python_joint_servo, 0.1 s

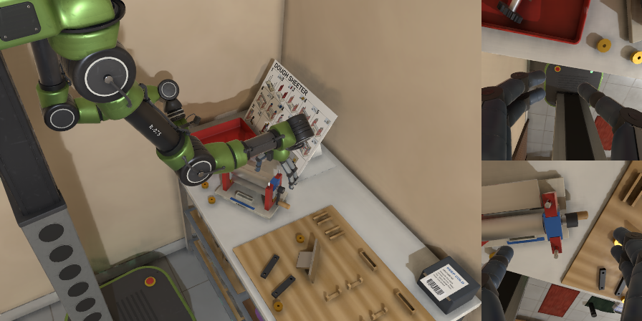R joints 3 21 69 36 -105 69, 566 -183 167, 1 -2 -100, 40 -92 2, 118, tips 0 -68 146, 12 67 147, -12 67 148. L joints -6 -12 102 40 -86 94, 379 121 133, 0 0 -100, 0 -100 0, 37, tips 0 28 146, 12 -27 147, -12 -26 147. Torso joints 830. Base. Camera -94 -996 1223, 39 61 -69, 84 -55 0
right.servo_j([0.044, 0.361, 1.200, 0.621, -1.837, 1.198])
right.gripper.move(0.118)
right.move_thumb(0.000, -0.068, 0.146)
right.move_index(0.012, 0.067, 0.147)
right.move_middle(-0.012, 0.067, 0.148)
left.servo_j([-0.099, -0.216, 1.778, 0.694, -1.502, 1.641])
left.gripper.move(0.037)
left.move_thumb(0.000, 0.028, 0.146)
left.move_index(0.012, -0.027, 0.147)
left.move_middle(-0.012, -0.026, 0.147)
torso.move(0.830)
base.move(0.000, 0.000, 0.000)

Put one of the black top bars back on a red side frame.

right.servo_j([0.156, 0.288, 1.243, 0.599, -1.861, 1.117])
right.gripper.move(0.114)
right.move_thumb(0.000, -0.063, 0.147)
right.move_index(0.012, 0.065, 0.147)
right.move_middle(-0.012, 0.065, 0.147)
left.gripper.move(0.038)
left.move_index(0.012, -0.027, 0.146)
